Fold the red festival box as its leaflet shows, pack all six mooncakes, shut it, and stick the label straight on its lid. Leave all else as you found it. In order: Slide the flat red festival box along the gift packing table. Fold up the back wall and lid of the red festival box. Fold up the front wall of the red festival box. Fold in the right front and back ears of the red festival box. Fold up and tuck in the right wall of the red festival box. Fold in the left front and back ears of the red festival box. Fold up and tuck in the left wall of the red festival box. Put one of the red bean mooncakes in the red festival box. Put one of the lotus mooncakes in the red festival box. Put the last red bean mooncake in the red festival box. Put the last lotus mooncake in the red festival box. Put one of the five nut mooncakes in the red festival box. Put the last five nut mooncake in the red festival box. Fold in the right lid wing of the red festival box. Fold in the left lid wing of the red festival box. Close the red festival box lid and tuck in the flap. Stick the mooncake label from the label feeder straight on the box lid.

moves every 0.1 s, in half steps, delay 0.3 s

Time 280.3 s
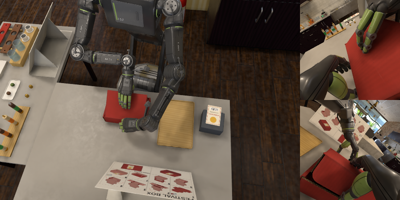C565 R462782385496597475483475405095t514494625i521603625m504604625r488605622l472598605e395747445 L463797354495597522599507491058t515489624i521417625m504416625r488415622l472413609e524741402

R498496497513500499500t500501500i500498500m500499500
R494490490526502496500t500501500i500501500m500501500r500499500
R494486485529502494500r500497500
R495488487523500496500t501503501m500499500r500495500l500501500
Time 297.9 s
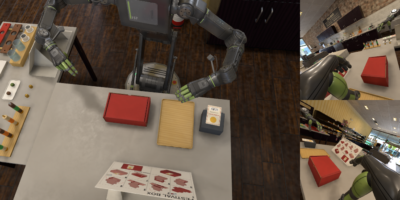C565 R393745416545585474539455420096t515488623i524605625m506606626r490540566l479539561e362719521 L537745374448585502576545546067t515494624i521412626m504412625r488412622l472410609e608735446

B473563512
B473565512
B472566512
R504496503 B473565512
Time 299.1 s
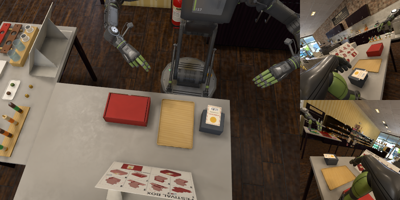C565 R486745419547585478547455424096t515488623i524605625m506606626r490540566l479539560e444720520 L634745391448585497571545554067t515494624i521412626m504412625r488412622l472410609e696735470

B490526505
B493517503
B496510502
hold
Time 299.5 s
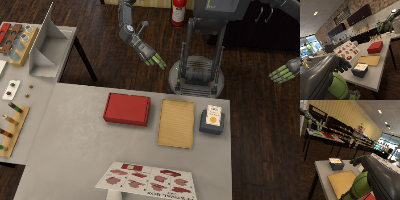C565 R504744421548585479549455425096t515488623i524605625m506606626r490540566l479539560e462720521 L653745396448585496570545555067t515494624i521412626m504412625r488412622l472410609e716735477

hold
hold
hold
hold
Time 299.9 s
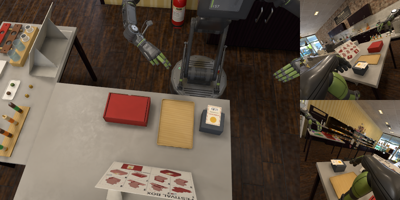C565 R508745421548585480549455425096t515488623i524605625m506606626r490540566l479539560e468720522 L657745397448585496570545555067t515494624i521412626m504412625r488412622l472410609e721735479

hold
R514500481503502501500t500503501i500498501m500499500
R526502462505502502500t500511503i500494502m500495501r500500498l500500498
R530502451505502502500t500505501i500496501m500495500r500499500l500499500
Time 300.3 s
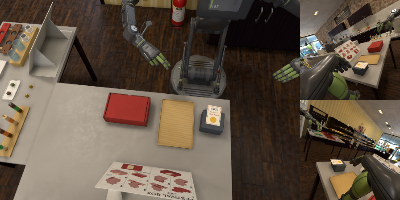C565 R508745421548585480549455425096t515488623i524605625m506606626r490540566l479539560e467720522 L657745397448585496570545555067t515494624i521412626m504412625r488412622l472410609e721735479

R530502451505504502500t500505500i500496500r500500501
R534502454504506505500i500499499m500497499r500500501l500500501
R540502460502508506500t500503500i500502499m500496500
R545504467499514507500t500503500i500504498m500495500
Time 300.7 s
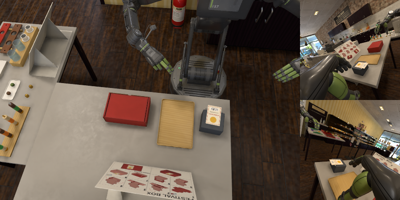C565 R513746413547587482548458423090t515495625i523599626m506602626r490540565l479539559e468724514 L657745397448585496570545555067t515494624i521412626m504412625r488412622l472410609e721735479

R549506472497518508500t500505500i501498498m500495500
R556508478496522510500i501500499m500495500
R560510483496526510500t500504501i500506499m500498500
R566510487494530511500t501518500i499499500m500491499r500500498l501500498
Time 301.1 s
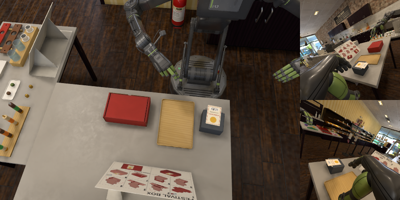C565 R522747404541589480544462419082t515499625i523595627m506597625r490540566l478539560e471728504 L657745397448585496570545555067t515494624i521412626m504412625r488412622l472410609e721735479

R569512490490530513500t500504500i500493499m500495500r500501500l501500500
R572512491489534515500i500491499m500495500r500500501
R574514492489538515500t499498499i501493499m500495500r500500501l500500501
R572514493487538516500t500506500i500501500m500496500
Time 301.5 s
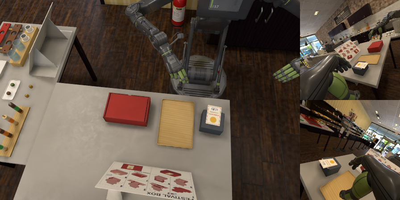C565 R535750400529591470531462413067t516511625i523595626m506589625r490540565l479539559e473731499 L657745397448585496570545555067t515494624i521412626m504412625r488412622l472410609e721735479

R572518493485536517500t501518499i500496501m500492499r500500497l500500498
R572522493483534516500t500503500i500495500m500496500r499500500l500500499
R571524495482530514500t500501500i500492500m500495501r500500501l500500501
R567528495478526511500t500501500i500502500m500499501r500500501l500500501
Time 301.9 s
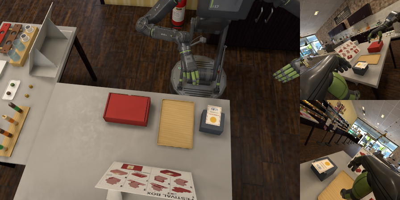C565 R550754397509590457512456411059t515512625i524589626m506584625r490540566l479539560e486747488 L657745397448585496570545555067t515494624i521412626m504412625r488412622l472410609e721735479

R565532496476524510500t501514498i500499500m500494499r500500498l500500499
R561536495473520507500t500502500i500496500m500496500r500500501l501500500e578540506
R559538496470516506500t499500500i500500499m500498500r500500501e565532511
R556540495467512503500t500510498i499494499m500493499r500500499l500500499e558528516
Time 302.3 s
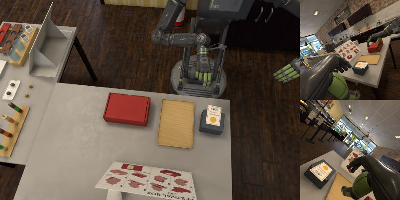C565 R565759395491583444498444417048t515518624i524584626m506579626r490540566l479539560e508762481 L658745397448585496570545555067t515494624i521412626m504412625r488412622l472410609e721735479

R556542495465510499500t500502500i500491500m500495500r500501500l500500501e555524515
R554544496465508499500t500501500i500488500m500495500r500500501l500500501
R552542495467508498500t500502500i500498500m500498500r500500501l501500500
R533526497478504498500t500498501i500497500m500499500l500500499
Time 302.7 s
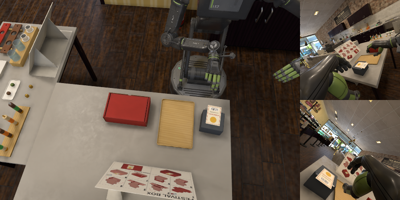C565 R578767393482568429491427433033t515527623i523579625m506572625r490540565l479539559e523770484 L657745397448585496570545555067t515494624i521412626m504412625r488412622l472410609e721735479

Rt500505499i500496499m500496499r500500499
R499498503497500499500t500497501i500497500m501500500l500500501
Ri500499500l500500501
Rm500502501
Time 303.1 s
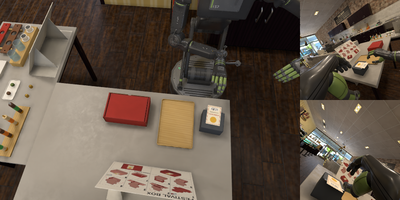C565 R587774391479553418488415449028t515527624i523571625m506569625r490540566l479539559e534773485 L658745397448585496570545555067t515494624i521412626m504412625r488412622l472410609e721735479

hold
hold
R496496501r500500501
R496496500
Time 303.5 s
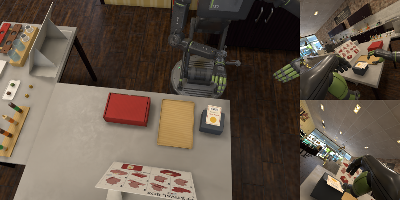C565 R587774391480552417488415449029t515525625i523569625m506569625r490540566l478539560e534773485 L657745397448585496570545555067t515494624i521412626m504412625r488412622l472410609e721735479

hold
hold
hold
R494528485
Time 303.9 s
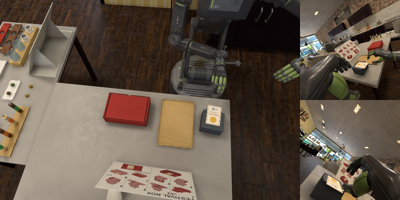C565 R587774391480553417488415449029t515525625i523569625m506569625r490540566l478539560e534773485 L657745397448585496570545555067t515494624i521412626m504412625r488412622l472410609e721735479

R489556466502502499500
R485560457
R486548458
R486534460
R490518463
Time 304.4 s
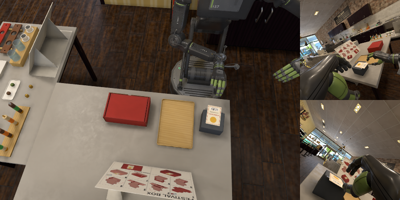C565 R586780387479553418487415449029t515525625i523569625m506569625r490540566l478539560e535773484 L657745397448585496570545555067t515494624i521412626m504412625r488412622l472410609e721735479

R490508463
R490504465
R491500478
hold
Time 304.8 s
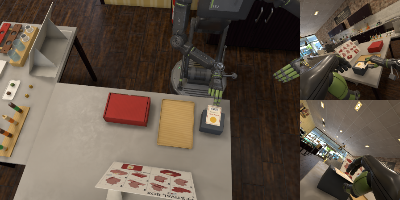C565 R583788378479553418487415449029t515525625i523569625m506569625r490540566l478539560e538771479 L657745397448585496570545555067t515494624i521412626m504412625r488412622l472410609e721735479

hold
Rt500501500
Rt500506499i500499500m500497499r500500499l501500499
Rt500502500i500497500m500497500
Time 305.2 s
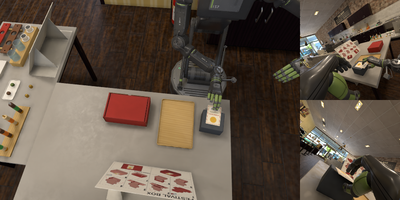C565 R582789373479553418487415448029t515525625i523569625m506569625r490540566l478539560e539769476 L657745397448585496570545555067t515494624i521412626m504412625r488412622l472410609e721735479

Rt500504499i500499500m500498499l500500499
Rt500501500i500496500m500497500l500500501
Rt500503500i500499500m500499500l500501500
Rt500506499i500498500m500497500r500500498l500501498
Rt500501500m500499500r500500501l501500500
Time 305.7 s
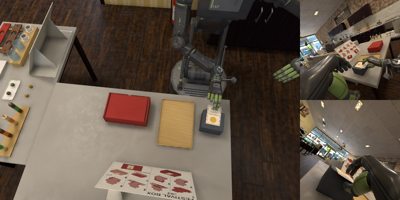C565 R582789373479553418487415448022t515529624i523567625m506566625r490540566l479539559e539769476 L657745397448585496570545555067t515494624i521412626m504412625r488412622l472410609e721735479

Rt500504499i500497499m500497499r500500499l500500499
Rt500498500i501500500m500501500r500500501l500499501
Rt500503500i500499500m500499500r500500499l500500499
Rt500507498i499497499m500497499r500500497l500500498
Rt501509498i499496499m500496499l501500497
Rt500497501i500501501m500501501r500500502l500500502
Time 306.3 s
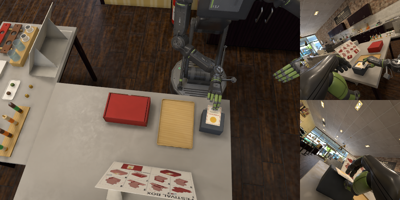C565 R582789373479553418487415448015t515533623i524564625m506563624r490540565l479539559e539769476 L657745397448585496570545555067t515494624i521412626m504412625r488412622l472410609e721735479

Rt500498501i500501501m500501501r500500502l500500502
Rt499495502i500502501r500500503l500500502
Rt500502499i500498499m500498499r500501500
Rt500499500i501500500m501500500r500500501
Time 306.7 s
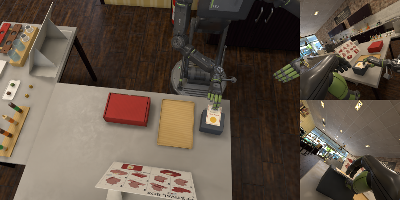C565 R582789373479553418487415448007t516539622i523562624m506561624r490540563l479539557e539769476 L657745397448585496570545555067t515494624i521412626m504412625r488412622l472410609e721735479

Rt500504499i500498499m500498499r500500499
Rt500507498i500496499m500497499r500500497l500500497
Rt501508498m499496499l501500497
Rr500500497
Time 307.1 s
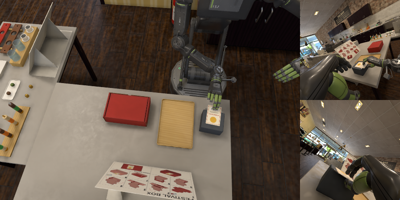C565 R582789373479553418487415448010t516536623i523562625m506561624r490540565l479539559e539769476 L657745397448585496570545555067t515494624i521412626m504412625r488412622l472410609e721735479

Rt499493503i500500502m500501502r500500503l500500503
Rt499495502i500503501m500502501l500500503
Rt500501500i500501500m500499500r500500501l500500501
Rt499496501i500499500m501500500r500500501l500500501
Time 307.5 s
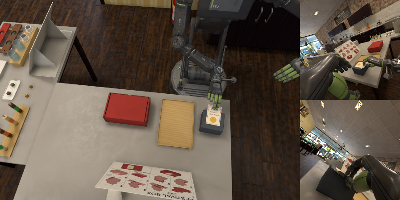C565 R582789373479553418487415448001t516542622i523559624m506558624r490540562l479539556e539769476 L657745397448585496570545555067t515494624i521412626m504412625r488412622l472410609e721735479

Rt500497501i500497501m500498501
Rt500501500i500499500m500499500
Rt500501500i500498500m500498500
Rt500504499i500498499m500498499
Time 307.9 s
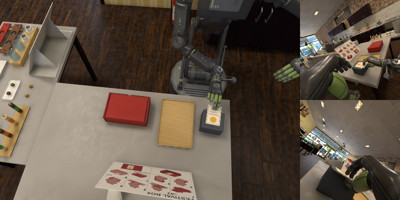C565 R582789373479553418487415448005t515539623i523560625m506558625r491540565l479539559e539769476 L657745397448585496570545555067t515494624i521412626m504412625r488412622l472410609e721735479

Rt500503500i500496500m500496500
Ri500495500m500496500
Rt500499500m500501500
Rt500502499i500500499m500499499
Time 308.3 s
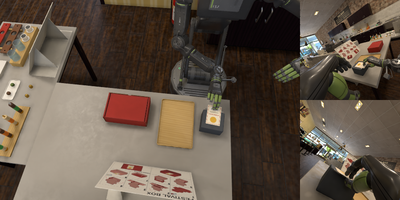C565 R582789373479553418487415448004t515538624i524557625m506557625r490540566l479539560e539769476 L657745397448585496570545555067t515494624i521412626m504412625r488412622l472410609e721735479

Rt501507498i499499499m500497499r500500498l500500498
Rt501511496i499497498m500495498r500500497l501500497
Ri499495498
Rm499494497r500500497l501501497
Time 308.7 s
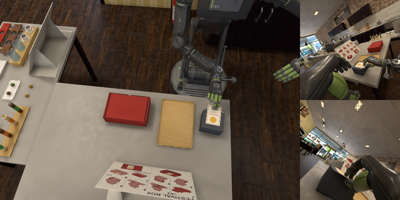C565 R582789373479553418487415448002t515538624i524555626m506556625r490540566l479539560e539769476 L657745397448585496570545555067t515494624i521412626m504412625r488412622l472410609e721735479

Rr500500497
Rl500500498
Rt501507498r499500497l500500498
R499498503l500500498
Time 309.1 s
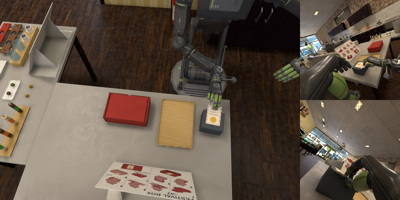C565 R582789373479553418487415449000t515541623i524555625m507555625r491540562l479539556e539769476 L657745397448585496570545555067t515494624i521412626m504412625r488412622l472410609e721735479

R501486508r500501497l500501498e495496498
R503472512r500501498l500501498
R505460517
R502456521
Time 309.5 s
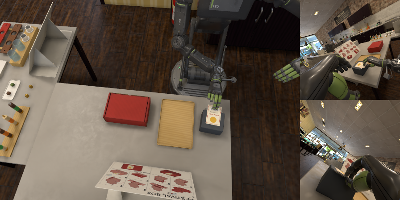C565 R582789373479553418487415449000t515541623i524555625m506555625r490540559l479540554e539769476 L657745397448585496570545555067t515494624i521412626m504412625r488412622l472410609e721735479

R503450523r500501499l500501499
R503446525
R504444526
R506444530r499502499
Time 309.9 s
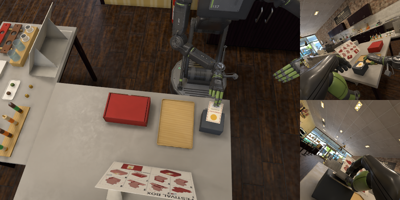C565 R583782376479553418487415448000t516542623i523554625m506553624r490541557l478541552e536769477 L657745397448585496570545555067t515494624i521412626m504412625r488412622l472410609e721735479

R508440536e495502504
R508440542e495502504
R509438550
R509444550
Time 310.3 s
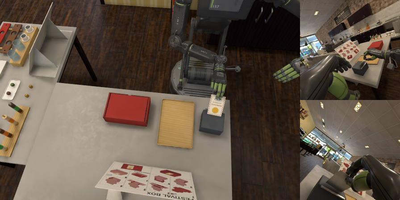C565 R584771381479554418487416448000t516542623i523554625m506553624r490542556l478542551e535770479 L657745397448585496570545555067t515494624i521412626m504412625r488412622l472410609e721735479

R506464532
hold
R499498503t500507498
hold
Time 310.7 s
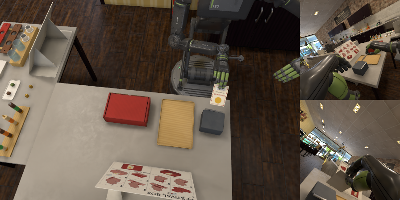C565 R586758391479554418487416448000t516542623i523554625m506553624r490543556l478542551e534771481 L657745397448585496570545555067t515494624i521412626m504412625r488412622l472410609e721735479

R494500500497498499500
R476506488494484500500
R456512477490468502500
R445514470487460501500
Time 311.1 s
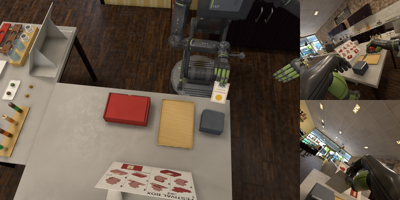C565 R587757392479553418487415448000t515542623i524554625m506553624r490543556l478542551e535772482 L657745397448585496570545555067t515494624i521412626m504412625r488412622l472410609e721735479

R442514469486458501500e389458503
R444514468486460501500e402452502
R446514468487460501500
R449514469488460503500
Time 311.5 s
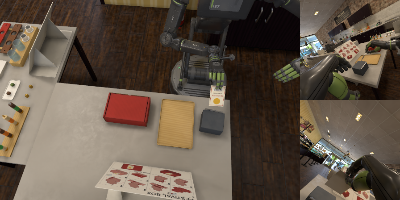C565 R580759387495548412497412452000t515542623i524554625m506553624r490543556l478542551e518768483 L657745397448585496570545555067t515494624i521412626m504412625r488412622l472410609e721735479

R450514471490462502500t499507497i499495499
R465510484494476500500
R485504495
hold
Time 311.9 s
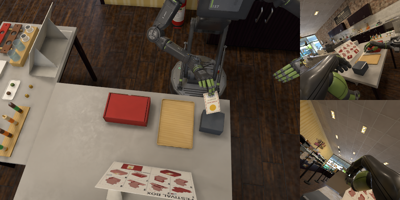C565 R569762380521539410512408463000t515542623i524554625m506553624r490543556l478542551e500758483 L657745397448585496570545555067t515494624i521412626m504412625r488412622l472410609e721735479

hold
hold
hold
B502498497
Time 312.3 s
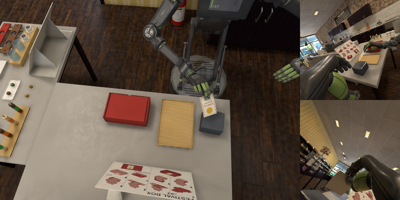C565 R565764377530537412516407467000t515542623i523553625m506553624r490543556l478542551e496754482 L657745397448585496570545555067t515494624i521412626m504412625r488412622l472410609e721735479

B508493487
B516485473
B525476458
R489504496502498499500 B533469446
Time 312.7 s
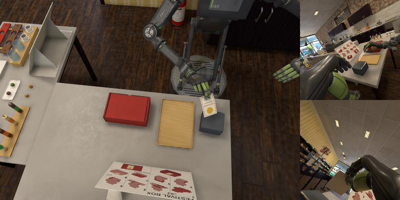C565 R565763377530537412516407467000t515542623i523553625m506553624r490543556l478542551e496754482 L657745397448585496570545555067t515494624i521412626m504412625r488412622l472410609e721735478

B538463436
B541460430
B542458427
B541459429
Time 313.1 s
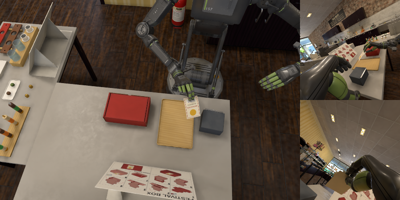C565 R539763375520537409512407465000t515542623i523553625m506553624r490543556l478542551e481754487 L632745384448585502576546547067t515494624i521412626m504412625r488412622l472410609e705735456

B538462433
B533467442
B528473453
B520481467
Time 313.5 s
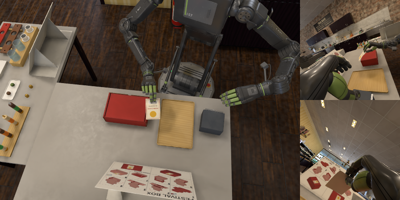C565 R488764376501537407504407463000t515542623i523553625m506553624r490543556l478542551e457754498 L582745365450585513584545530067t515494624i521412626m504412625r488412622l472410609e669735422

B511490482
hold
hold
hold
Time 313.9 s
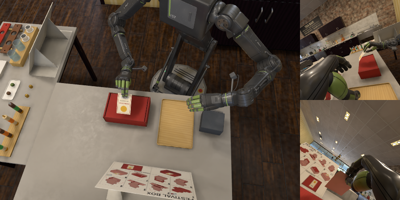C565 R455764384488537408499407463000t515542623i523553625m506553624r490543556l478542551e442754510 L545745360453586520588545517067t515494624i521412626m504412625r488412622l472410609e641735403

R497500500500502500500
hold
hold
hold
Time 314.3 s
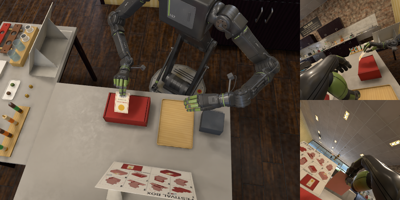C565 R454763385486537408499407463000t515542623i523553625m506553624r490543556l478542551e441754510 L545745360452585521588545516067t515494624i521412626m504412625r488412622l472410609e639735402

hold
Rt499508497i499496498m500497499
hold
L476506503498502496500t500497500m500501500r500502500l501502500
